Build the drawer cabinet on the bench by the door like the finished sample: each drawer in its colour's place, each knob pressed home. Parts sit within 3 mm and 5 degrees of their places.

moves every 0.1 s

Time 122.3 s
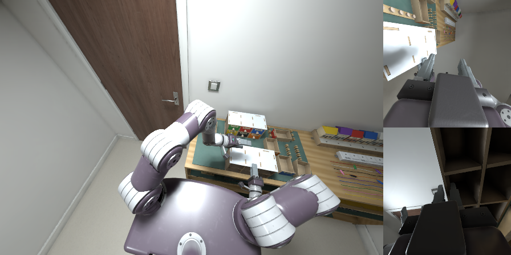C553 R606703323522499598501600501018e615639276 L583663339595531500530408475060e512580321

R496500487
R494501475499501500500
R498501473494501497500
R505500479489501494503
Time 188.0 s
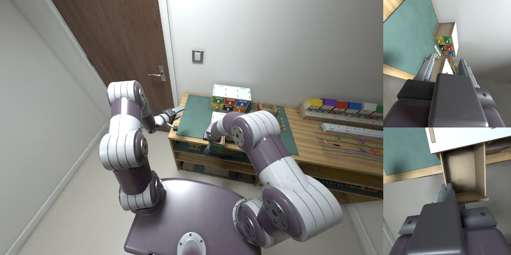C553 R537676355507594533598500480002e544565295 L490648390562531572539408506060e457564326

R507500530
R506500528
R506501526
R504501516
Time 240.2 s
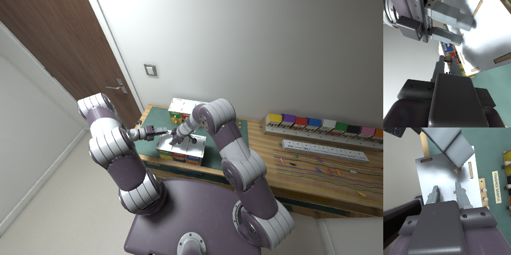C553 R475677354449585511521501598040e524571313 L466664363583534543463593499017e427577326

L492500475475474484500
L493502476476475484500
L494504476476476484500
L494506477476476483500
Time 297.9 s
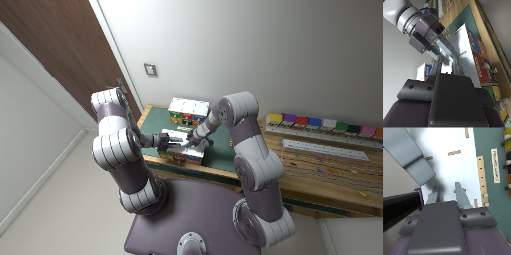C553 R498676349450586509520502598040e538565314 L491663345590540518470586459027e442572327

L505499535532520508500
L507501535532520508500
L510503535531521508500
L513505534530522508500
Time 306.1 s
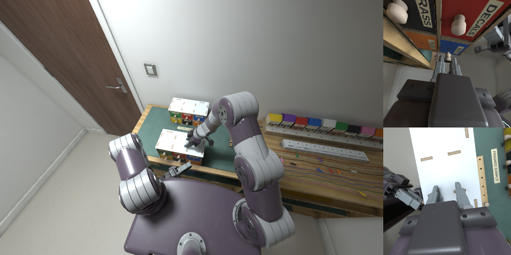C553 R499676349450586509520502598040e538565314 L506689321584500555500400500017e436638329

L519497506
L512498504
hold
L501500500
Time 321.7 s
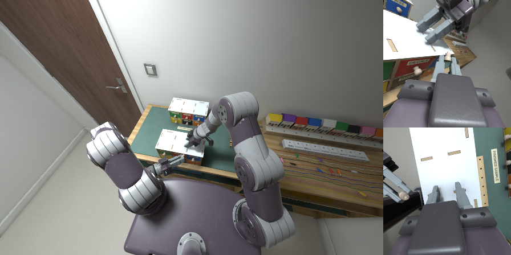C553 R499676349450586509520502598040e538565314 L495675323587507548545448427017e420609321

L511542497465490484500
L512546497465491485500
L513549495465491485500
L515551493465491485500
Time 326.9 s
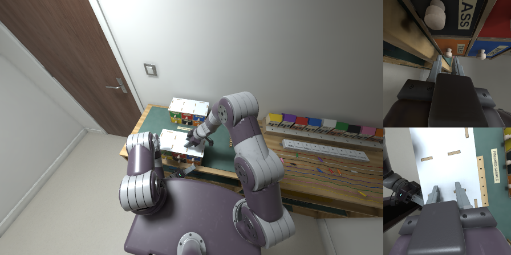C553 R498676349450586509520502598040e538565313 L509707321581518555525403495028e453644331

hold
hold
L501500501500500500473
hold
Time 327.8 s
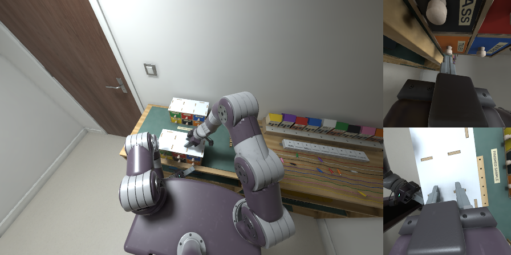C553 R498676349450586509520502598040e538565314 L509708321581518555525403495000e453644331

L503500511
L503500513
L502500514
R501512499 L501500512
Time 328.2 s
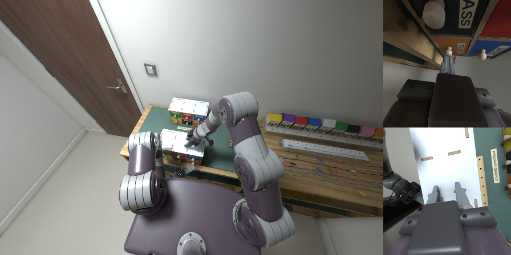C553 R499676350450586509520501598039e538565315 L511707323582519554525403495000e456643334

R501513499 L499500506
L497501499
L498501497
hold
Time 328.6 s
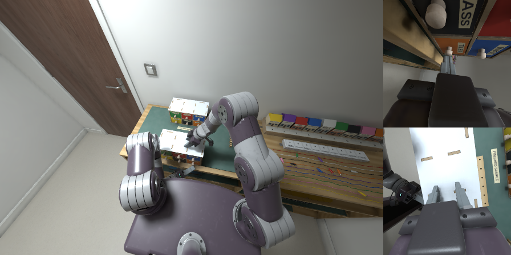C553 R498676349450586509520502598040e538565314 L510708321581518555525403495000e453644331

hold
R501512499 L500500500
L500500500
hold
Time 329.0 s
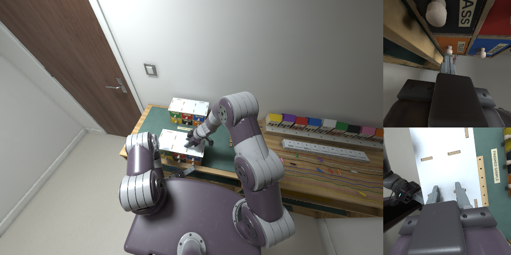C553 R498676349450586509520502598040e538565314 L509708321581518555525403495000e452644331

R501511499 L501499499500500500540
R501501499 L498496488500500500540
R500489498501500498520 L494491474499500500540
R499482496501500499500 L493489471499500500529
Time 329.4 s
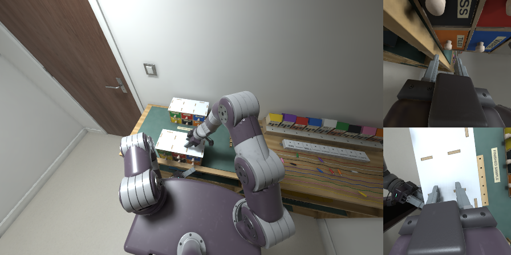C554 R498675347451587509520502598042e537563311 L508706315581519555525403496040e442645325

R498481491 L495489476
R498485489 L497491480
R499487490 L497492482
R500488491 L497492482
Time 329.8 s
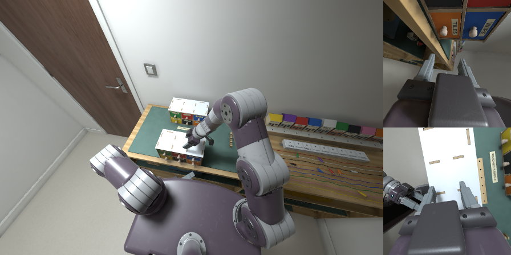C553 R498668345451587509520501598060e538557307 L507701307581518556525403495060e415645299

R498484485 L497494485
R495475475
R496475474
R498486486
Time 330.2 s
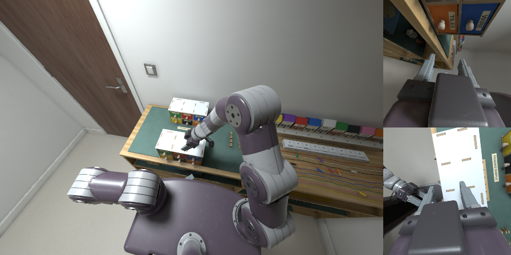C553 R496659337451587510520500598060e538549299 L506700304581518556525403494060e407645276

hold
L500501500
hold
hold
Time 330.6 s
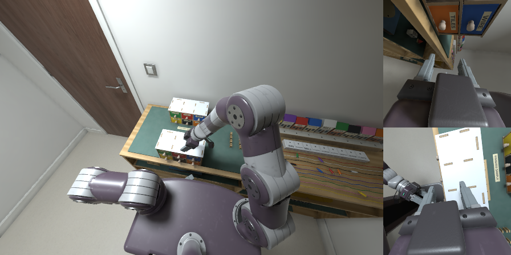C553 R496658336451587509520501598060e538548297 L506700304581518555525403495060e407645275

hold
hold
hold
hold
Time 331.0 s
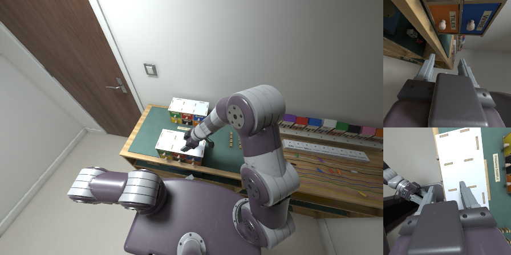C553 R496658336451587509520501598060e538548297 L506700304581518555525403495060e407645275

hold
hold
hold
hold
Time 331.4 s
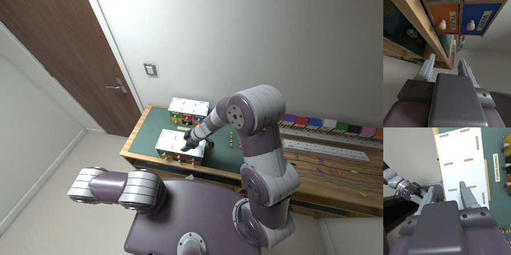C553 R496658336451587509520501598060e538548297 L506700304581518555525403495060e407645275

done
